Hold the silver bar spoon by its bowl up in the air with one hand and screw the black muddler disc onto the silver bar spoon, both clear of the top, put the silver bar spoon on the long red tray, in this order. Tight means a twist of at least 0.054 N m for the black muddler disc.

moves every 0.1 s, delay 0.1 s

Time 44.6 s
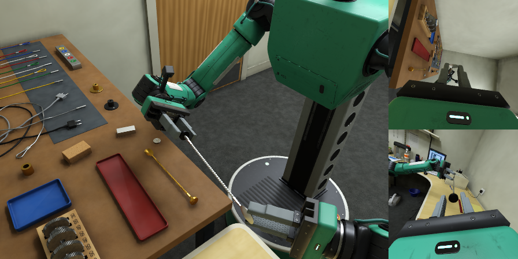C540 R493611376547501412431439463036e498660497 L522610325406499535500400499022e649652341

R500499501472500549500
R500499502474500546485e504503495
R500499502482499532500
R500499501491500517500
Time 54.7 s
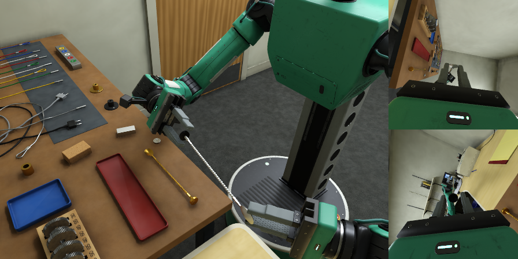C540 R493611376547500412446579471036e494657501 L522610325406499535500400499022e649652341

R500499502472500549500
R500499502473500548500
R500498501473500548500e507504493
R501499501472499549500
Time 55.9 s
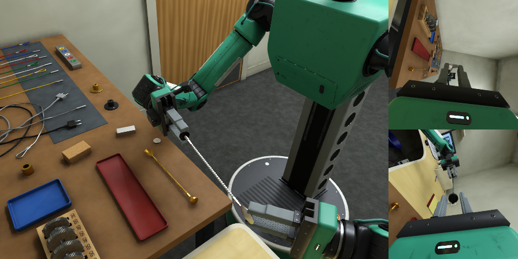C540 R493611376547500412498400499024e499661496 L522610325406499535500400499022e649652341

R500499502498500503500
R500499502504500492500
R500499502514500475500e500500498
R500499501523500459500
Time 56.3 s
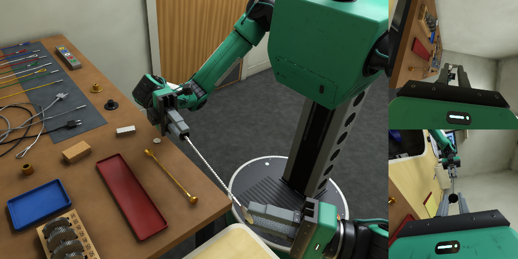C540 R493611376547500412496400498023e499661496 L522610325406499535500400499022e649652341

R500499501527500452500
R500499502527500451500
R500499502527500451500e497498502
R501499502528500452500
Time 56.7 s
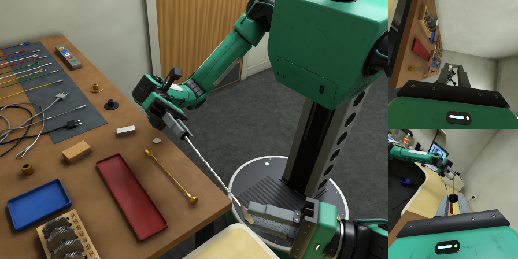C540 R493611376547500412440427468023e498660497 L522610325406499535500400499022e649652341

R501499502528500451500
R500499502527500451500
R500499502527500451500e497497502
R500499502527500451500
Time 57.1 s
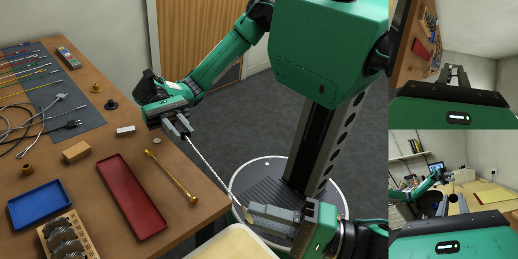C540 R493611376547500412412501453023e496659498 L522610325407500535500400499022e649652341

R500500501527500452500
R500499501528500451500
R500499502527500451500e495496503
R500499502528500451500
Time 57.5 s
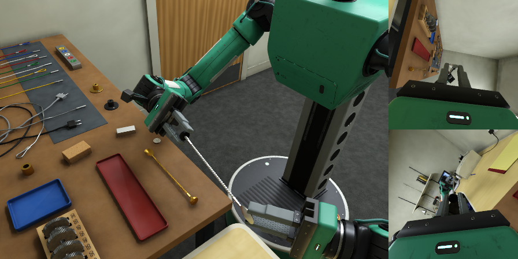C540 R493611376547500412449581473023e494657500 L522610325407499535500400499022e649652341

R501499502528500452500
R500499502527500452500e494495504
R500500502528501451500
R500499502528500451500
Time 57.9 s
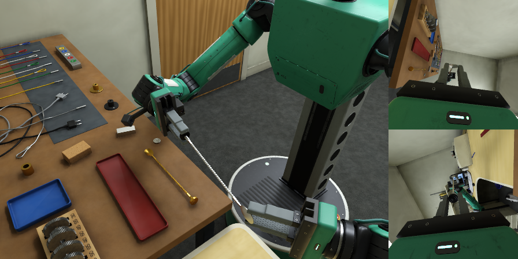C540 R493611376547500412509599505023e491655502 L522610325407499536500400499022e649652341

R500498502527500452500e493493504
R500499502528500451500
R500499502528500451500
R500499502526500453513
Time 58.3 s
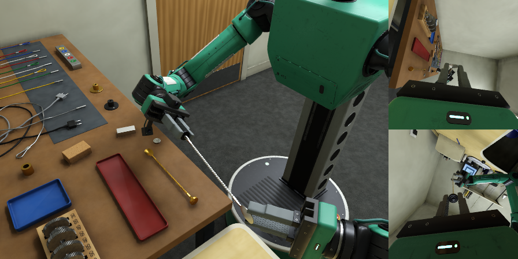C540 R493611376547500412571559538023e488652505 L522610325406499535500400499022e649652341

R500499502518500467500
R501499501510500483500
R501499501504500494500
hold
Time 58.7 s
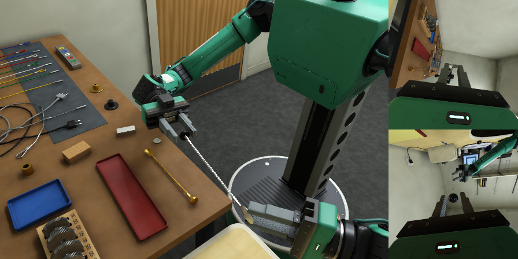C540 R493611376547500412588505547036e485649507 L522610325406499535500400499022e649652341

hold
hold
R501499501498500504500
R501499501494500510500
R501499501485500526500e508509493
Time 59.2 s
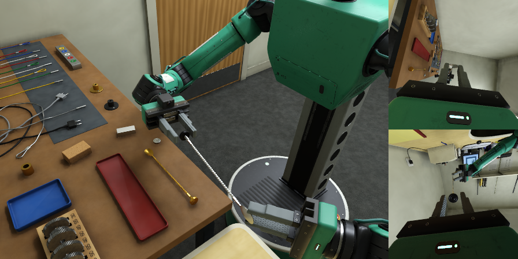C540 R493611376547501412588506547036e485649507 L522610325406499535500400499022e649652341

R500499501477500541500
R500499501473500548500
R500499501473500548500
R501499501473500548500
